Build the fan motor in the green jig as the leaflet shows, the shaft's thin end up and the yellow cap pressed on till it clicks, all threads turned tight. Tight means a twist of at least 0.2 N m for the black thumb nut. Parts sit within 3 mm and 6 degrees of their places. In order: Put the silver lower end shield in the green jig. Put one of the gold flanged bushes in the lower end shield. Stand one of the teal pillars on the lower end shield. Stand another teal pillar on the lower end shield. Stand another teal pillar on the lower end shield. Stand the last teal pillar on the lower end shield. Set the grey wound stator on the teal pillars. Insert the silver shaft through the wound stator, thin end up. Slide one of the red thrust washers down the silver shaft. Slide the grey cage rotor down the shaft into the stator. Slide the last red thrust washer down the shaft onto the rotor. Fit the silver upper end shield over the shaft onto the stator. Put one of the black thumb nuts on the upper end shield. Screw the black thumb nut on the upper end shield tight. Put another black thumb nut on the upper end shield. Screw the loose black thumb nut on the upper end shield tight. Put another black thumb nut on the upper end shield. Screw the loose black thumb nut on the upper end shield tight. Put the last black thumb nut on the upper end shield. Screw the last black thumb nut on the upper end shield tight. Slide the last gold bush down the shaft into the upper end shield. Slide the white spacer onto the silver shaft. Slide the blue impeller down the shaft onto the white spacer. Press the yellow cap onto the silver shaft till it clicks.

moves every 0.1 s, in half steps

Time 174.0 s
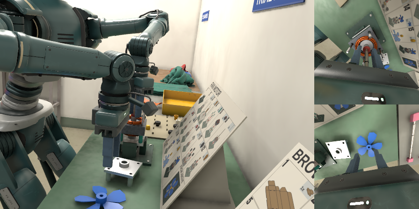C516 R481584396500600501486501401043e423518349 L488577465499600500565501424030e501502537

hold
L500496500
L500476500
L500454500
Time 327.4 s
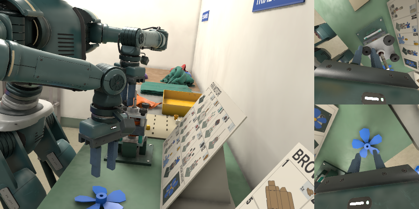C516 R477591395500600501440501420036e420520348 L481571474500600500561500421025e502519546

L496500501502618502500
L496500501502618502500
L496500501502620500500
L496500501502620500500
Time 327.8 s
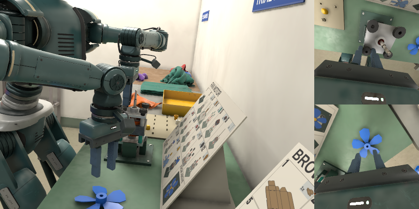C516 R477591395500600501440501420036e420520348 L481571474500600500490500400025e502520546

L495500503502620500500
L497500504502618500500
L497500504502618500500
L497500504502618500500
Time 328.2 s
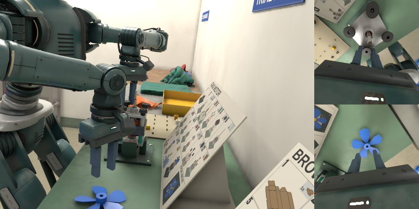C516 R477591395500600501440501420036e420520348 L481571474500600500412499453025e502520546

L497500504502618500500
L497500504502590500500
L497500504502544500500
hold
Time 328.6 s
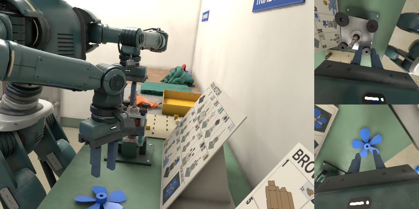C516 R477591395500600501440501420036e420520348 L480571474499600500401499512025e502520546

hold
L500500500500500500500
hold
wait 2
L500500502500498500510
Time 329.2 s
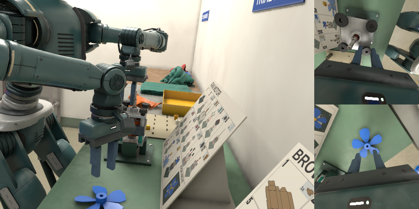C516 R477591395500600501440501420036e420520348 L480571474499600500401499513026e502520546

L500500502500498500509
L500500502502500498500
L498500502
L498500500502494500500
